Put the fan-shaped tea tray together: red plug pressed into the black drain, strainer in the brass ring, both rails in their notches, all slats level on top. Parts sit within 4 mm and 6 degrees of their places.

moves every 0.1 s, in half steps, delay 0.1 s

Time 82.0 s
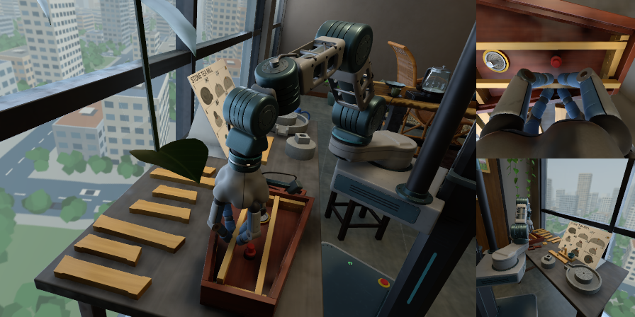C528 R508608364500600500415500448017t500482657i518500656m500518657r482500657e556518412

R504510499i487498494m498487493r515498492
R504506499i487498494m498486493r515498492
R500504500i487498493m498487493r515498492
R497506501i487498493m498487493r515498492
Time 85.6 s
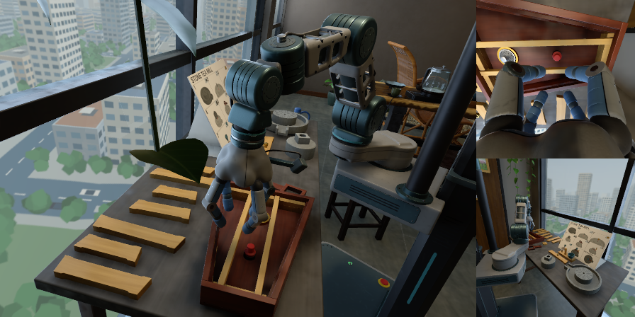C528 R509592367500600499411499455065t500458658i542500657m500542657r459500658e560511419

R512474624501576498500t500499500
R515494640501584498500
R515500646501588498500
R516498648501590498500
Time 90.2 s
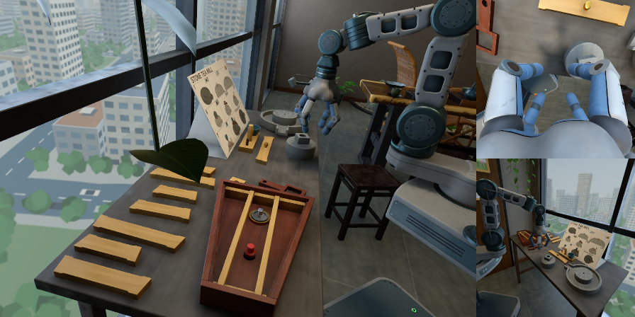C528 R570587467500600500571500570069t500456658i544500657m500544657r456500658e628496428

B455497571
R499500502 B458497566
B463498558
R499500502 B471498546
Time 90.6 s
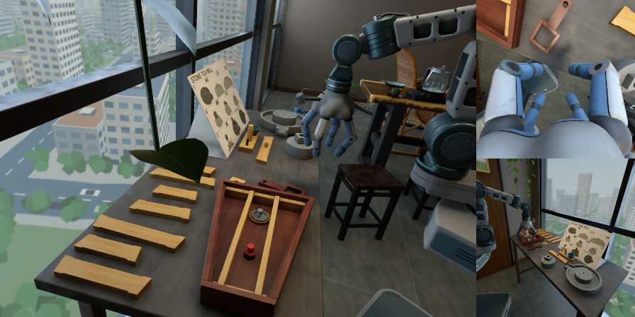C528 R569586427500600500555500583069t500456658i544500657m500544657r456500658e633496403

B479499532
R501502504 B489499517
B498499506
R500502506 B507499509
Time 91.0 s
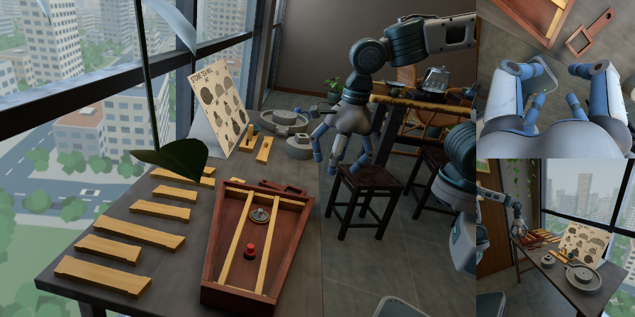C528 R571586412500600500548500588069t500456658i544500657m500544657r456500658e636496395

B515500520
R498500499 B522500535
B529501546
R499500497 B535501555
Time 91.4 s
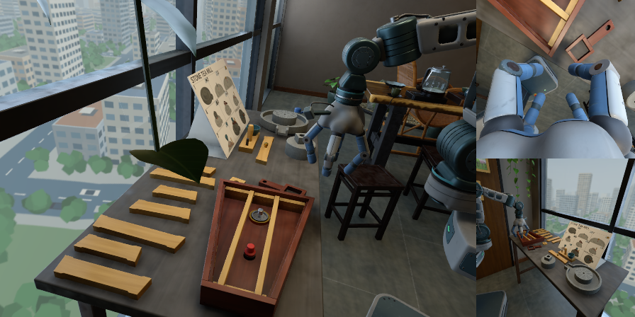C528 R563586409500600500542500591069t500456658i544500657m500544657r456500658e628496396

B540502562
B545502569
R500500500500498500500 B548503575
R498500499 B550503578
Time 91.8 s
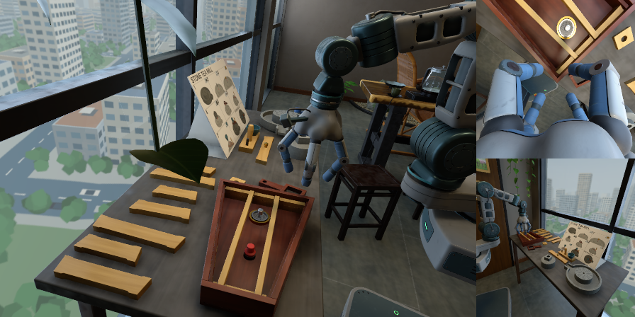C528 R544586394500600500524500597069t500456658i544500657m500544657r456500658e609496394

B551504580
B552504580
B551504578
B548504572
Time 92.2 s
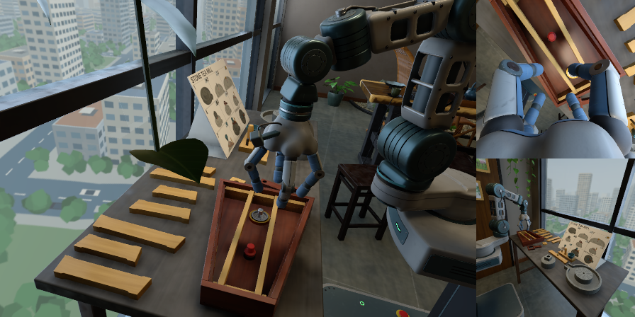C528 R525586371500600500499500600069t500456658i544500657m500544657r456500658e589496386

B544503567
B540503559
B535502552
B529502542
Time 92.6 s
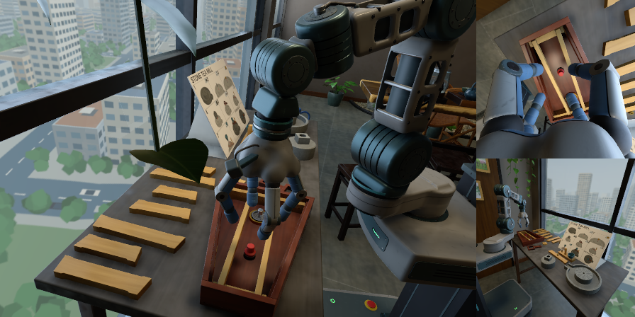C528 R514586348500600500479500598069t500456658i544500657m500544657r456500658e574496377

R501500503 B522501531
B514501521
B507501510
R501498503500502500500
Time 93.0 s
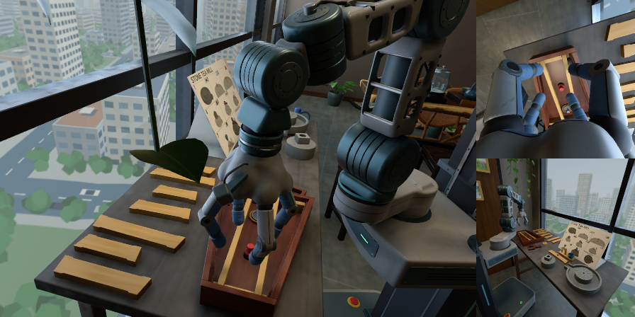C528 R510587338500600500470500596069t500456658i544500657m500544657r456500658e569496373

hold
hold
hold
R494500511500506500500 B500500500
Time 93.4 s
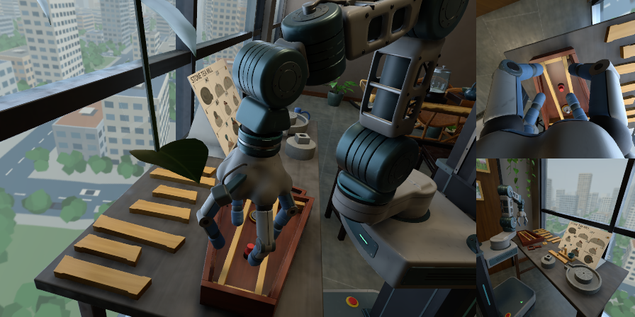C528 R510586339500600500471500596069t500456658i544500657m500544657r456500658e569496373

R485500529500514500500
R466500564500530500500
R448500596500544500500
R436500617500556500500
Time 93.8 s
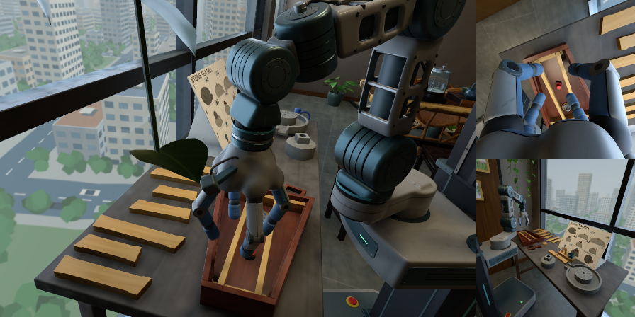C528 R505586348500600500487500599069t500456658i544500657m500544657r456500658e566496376

R431500626500560500500
R430500628500562500500
R429500630500562500500
R429500630502562501500
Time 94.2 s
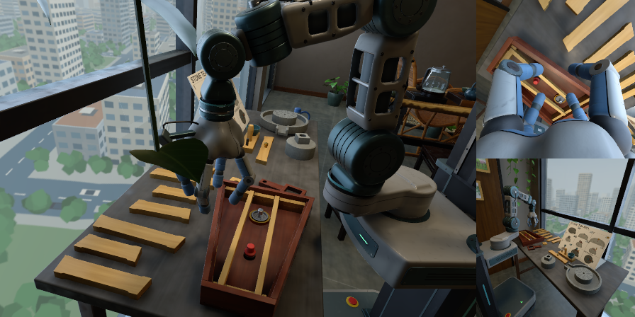C528 R490586374501600499531500595069t500456658i544500657m500544657r456500658e556497383

R430500628502562501500
R433502627501562503500
R435508621501558503500
R448532596502546501500
